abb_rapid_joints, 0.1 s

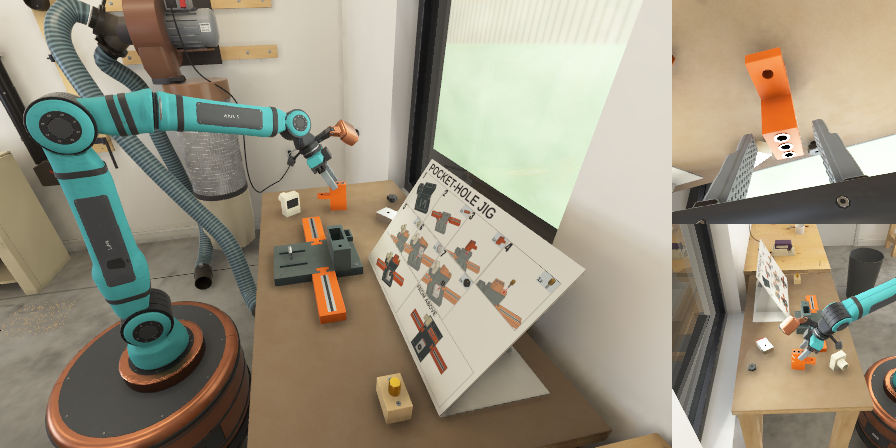R joints -29 -3 106 -19 51 38, 662 274 99, 51 0 -86, 0 100 0, 54. Camera 684 -712 512, -2 86 -50, 100 0 -4
MoveAbsJ [-29.4,-3.1,106.4,-18.9,51.0,38.1], vmax, fine, tool0;
g_MoveTo 54.2;

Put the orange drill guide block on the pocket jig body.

MoveAbsJ [-28.8,-1.9,107.1,-19.2,48.9,38.3], vmax, fine, tool0;
